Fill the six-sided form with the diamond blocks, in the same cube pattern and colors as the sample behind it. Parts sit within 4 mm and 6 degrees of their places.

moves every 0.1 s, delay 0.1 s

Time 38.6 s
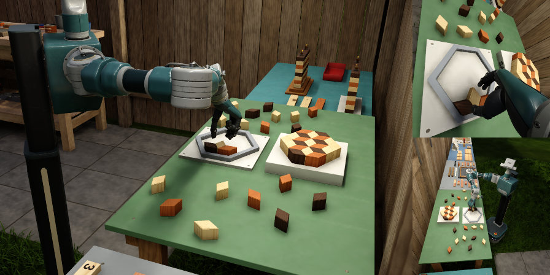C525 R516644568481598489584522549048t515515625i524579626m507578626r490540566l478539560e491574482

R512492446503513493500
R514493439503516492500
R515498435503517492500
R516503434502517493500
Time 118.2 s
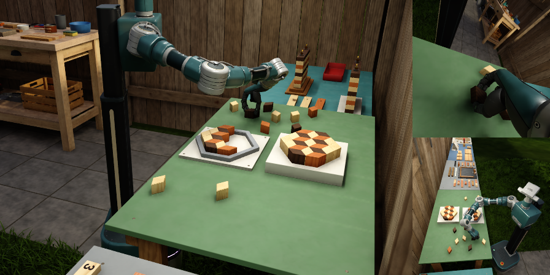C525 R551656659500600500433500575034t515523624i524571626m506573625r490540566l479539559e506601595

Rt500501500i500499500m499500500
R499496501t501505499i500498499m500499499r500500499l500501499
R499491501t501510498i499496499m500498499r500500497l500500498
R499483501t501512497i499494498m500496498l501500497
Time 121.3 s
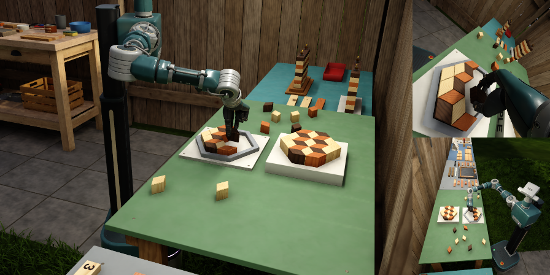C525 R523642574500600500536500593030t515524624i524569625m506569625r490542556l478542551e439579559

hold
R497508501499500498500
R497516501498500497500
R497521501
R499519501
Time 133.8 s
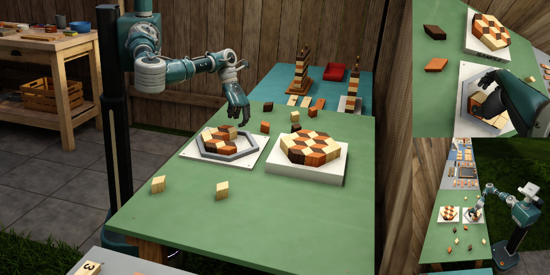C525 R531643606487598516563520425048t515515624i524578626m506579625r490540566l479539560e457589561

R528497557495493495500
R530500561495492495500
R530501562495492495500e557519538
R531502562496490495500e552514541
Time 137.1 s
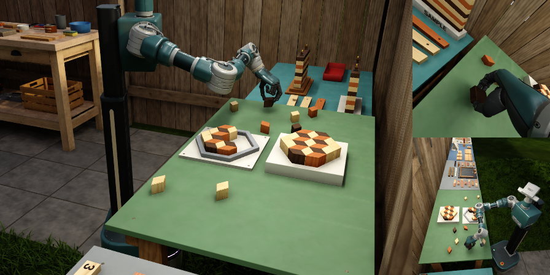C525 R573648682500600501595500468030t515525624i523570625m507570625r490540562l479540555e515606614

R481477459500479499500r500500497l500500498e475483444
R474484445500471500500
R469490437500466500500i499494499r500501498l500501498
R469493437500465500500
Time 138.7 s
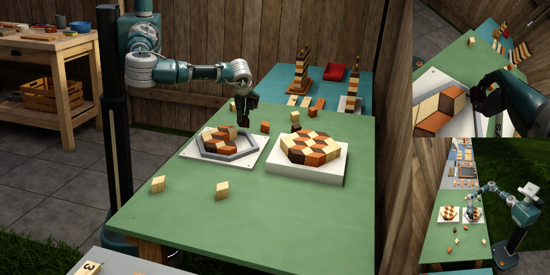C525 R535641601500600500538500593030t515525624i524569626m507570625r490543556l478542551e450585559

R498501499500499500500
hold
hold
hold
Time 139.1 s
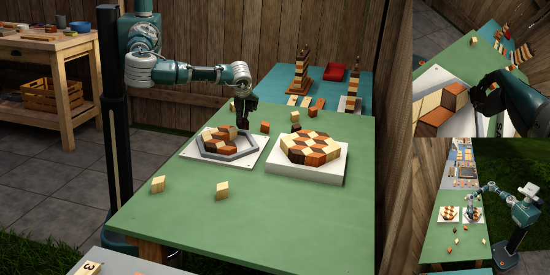C525 R535642600500600500536500593030t515525624i524569626m507570625r490543556l478542551e450585559

R499506501499500501500
R499513501499500502500
R498515502
R496511503
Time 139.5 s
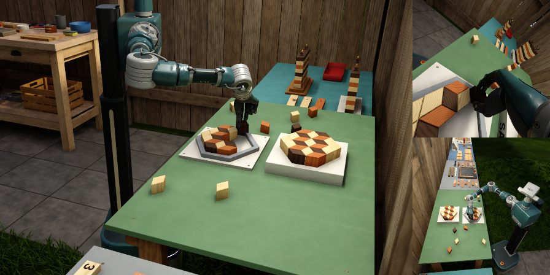C525 R534646600498600499537501593030t515525624i524569626m507570625r490543556l478542551e451585560

R496510504
R497511503
R499511503
R500509502
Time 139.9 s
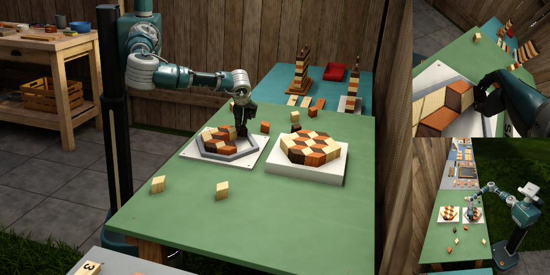C525 R534650601499600499536501593030t515525624i524569626m507570625r490543556l478542551e451586560

R500505502
R499502502
hold
hold
Rt502508498i500496499m499497499
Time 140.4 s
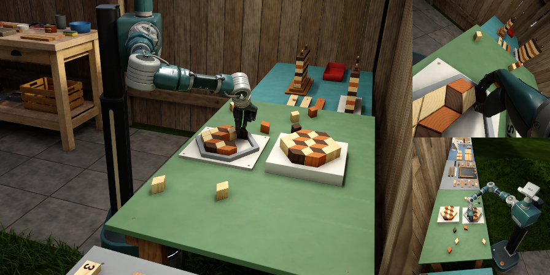C525 R534652601499600499536501593030t514524624i524569626m507570625r490543556l478542551e452587560

R499501502t501503500i500499500m500499500
Rt500499500i500501500m500501500
R499500502t500499500i500502500m500502500
R499496501t500499500i500502500m500503500
R499491501t500499500i500503500m500503500
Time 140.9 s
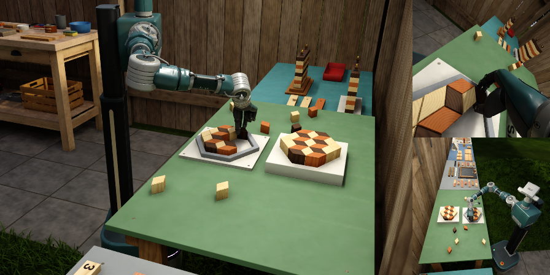C525 R534653602498600499536501593034t514522624i524570626m506571625r490543556l478542551e452587560

R499483501t501495500i500507500m500505500r500499501l500499501
R499478504500501500500t501492500i500508500m500506500r500499502l500500503
R503481517500505500500t501494500i500505500r500498506l500499504
R507487534500510500500r500499504
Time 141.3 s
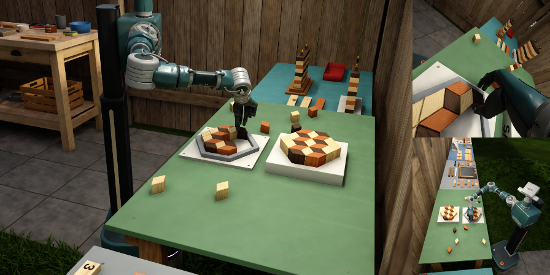C525 R534647602499600499537501593044t515517624i524577626m506576625r490542557l478541552e451586560

R510493553500515500500l501498505e514504502
R511495564500519499500r500498503l501498503e521504504
R509497571500522499500r500498503l501499503
R505499574500523499500r500499503
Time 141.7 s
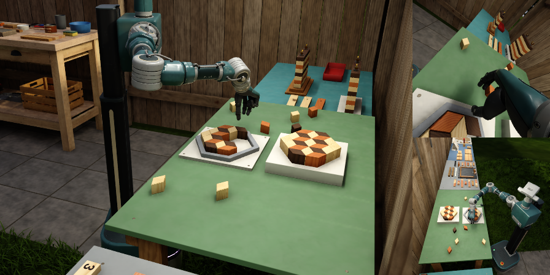C525 R538643620499600500554501584049t515514624i524579626m506579625r490540562l478539558e457587561

R501501574500524499500
R498502572500525499500
R494504572500526499500r500501501l500500501
R491505572500527499500
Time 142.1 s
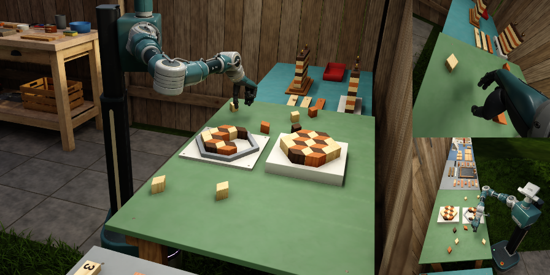C525 R539644650499600499578501563049t515514624i524579626m506579625r490539565l479539559e474593567

R489507564501525499500r500501501
R489508553501522499500
R489508538500516499500
R491507526500511500500
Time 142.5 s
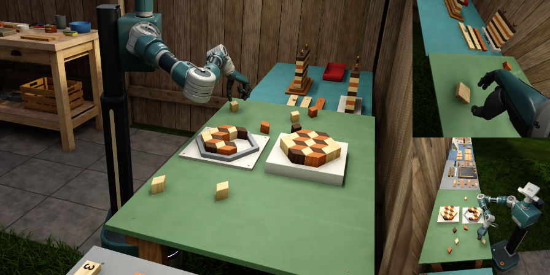C525 R536647676500600500594500533049t515514624i524579626m506579625r490540566l478539560e497605586

R495505514500506500500
hold
hold
hold
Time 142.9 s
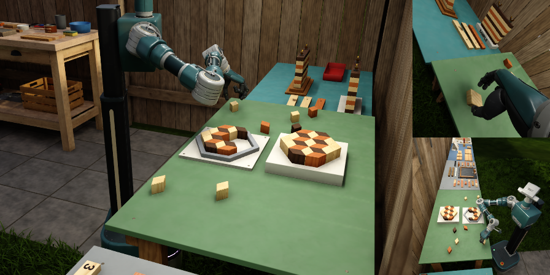C525 R534649683500600501597499523049t515514624i524579626m506579625r490540566l478539560e502610595

hold
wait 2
R499501500
hold
hold
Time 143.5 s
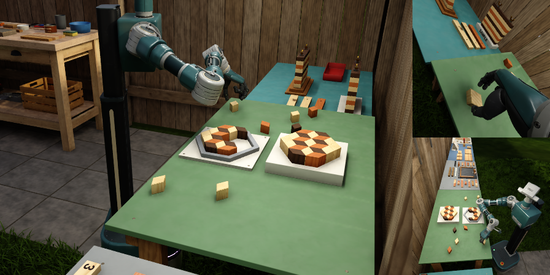C525 R534649683500600500597500523049t515514624i524579626m506579625r490540566l478539560e502610594

hold
R499507501t500505500i500494500m500495500e498500497
R499515501t500511500i500489500m500489500e497503498
R499517501500499500500t500504500i500498500m500499500
R499512501t500508499i499497499m500497499r500500498l501500498
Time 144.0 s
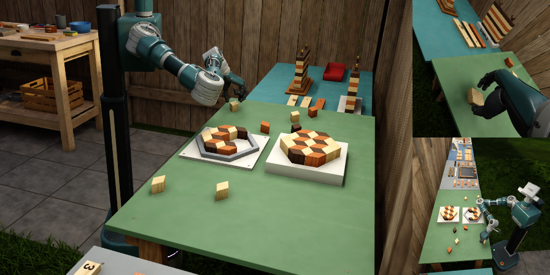C525 R534652683500600500597500523039t515519625i524573626m506573625r490540566l478539560e502610594

R499506501t500502500i500496500m500496500r500500501l501500500
Rt500503500i500495500m500496500r500500501
Rt500499500i501500500m500501500
R499499501t500505499i500500499m500500499r500500499l500500499
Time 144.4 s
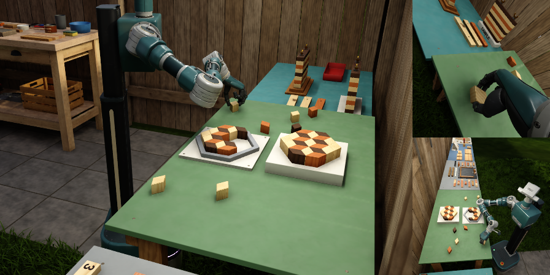C525 R534656683500600501597500524032t515523624i524569626m506570625r490540566l479539560e501612594

R499496501t501510498i499497499m500497499r500500497l500500497
R499492501t501512498i499495499m500495499
R499484501t501510498r500500497l501500497
R500477500t501510498i499493499m500494499r500500497
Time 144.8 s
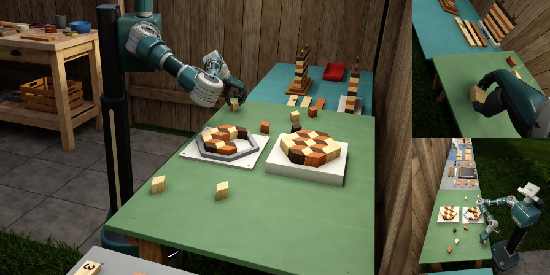C525 R534654683500600500597500524031t515525624i524570625m507571625r490540564l479539557e501611594

R502471491l501501498
R505472479500501500500r500500497l500500498
R509477460500502500500l500500498
R511485444r500501497l500500498e460477454
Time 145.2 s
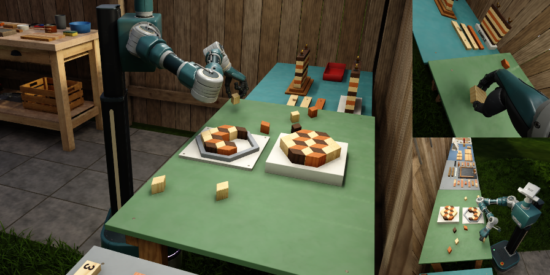C525 R535644679500600501597499524030t515525624i523570626m507570625r490540561l479540555e500606590

R510490435499502500500e450474450
R507492434r500501498l500501498
R503494435500502500500
R500495434500502500500
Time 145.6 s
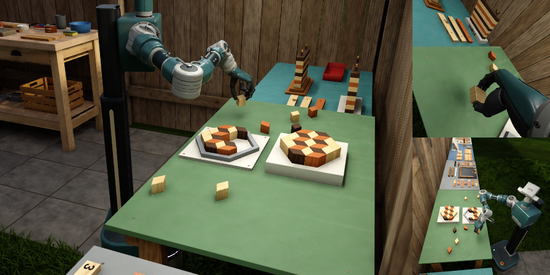C525 R539639654500600500598500521030t515525624i523570626m507570625r490541558l479540552e482596572

R496494434500502500500r500501499l500501499
R494494434500502500500
R490496435500502500500
R487499435r499502499
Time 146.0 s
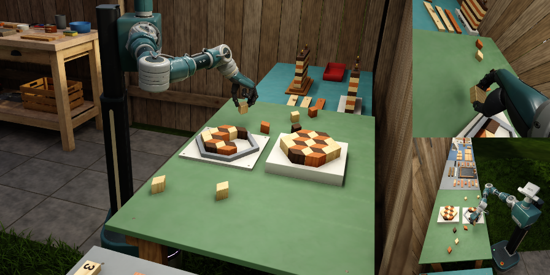C525 R538637626500600501598500519030t515525624i523570626m507570625r490542556l478541551e457587561

R483503436499502500500
R480506438
R480508447500502500500e458482503
R483508458
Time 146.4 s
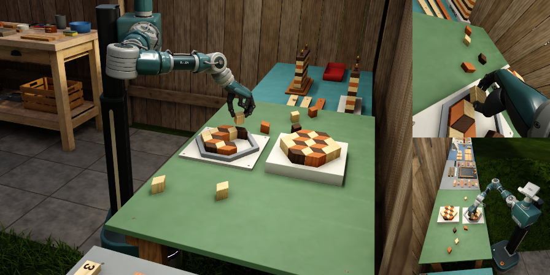C525 R532638600500600500599500517030t515525624i523570626m507570625r490543556l478541551e434577559

R488508472
R491508483499501500500
R495506493
hold
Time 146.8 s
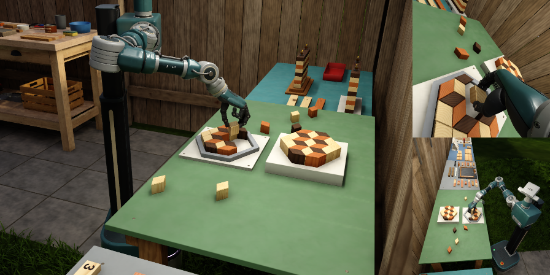C525 R526641586501600500599499515030t515525624i523570626m507570625r490543556l478541551e425573560

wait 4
R499499502
hold
hold
hold
